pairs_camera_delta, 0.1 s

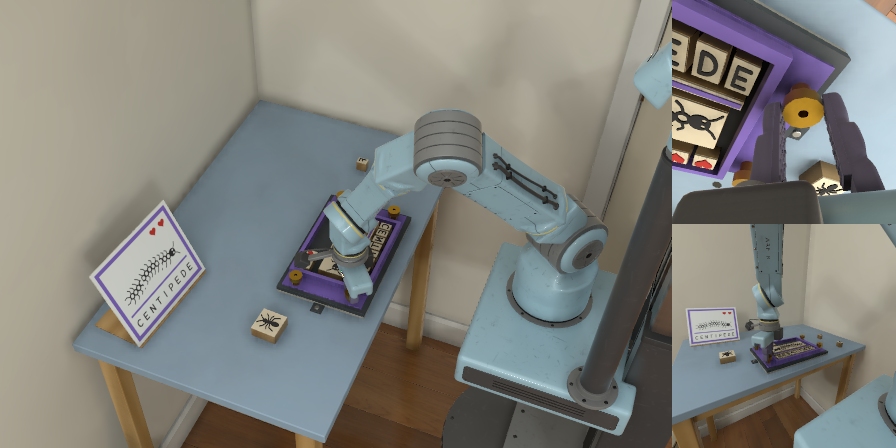R 26 122 1666, -1 70 72, 29 69 -66, 25. Base. Camera 1331, 0 -70 -72

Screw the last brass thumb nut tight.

position x=+0 y=-1 z=+1 rotation rx=+0.5 ry=+0.0 rz=+0.0 grip=+10 | base forward=+0 left=+0 turn_left=+0.0
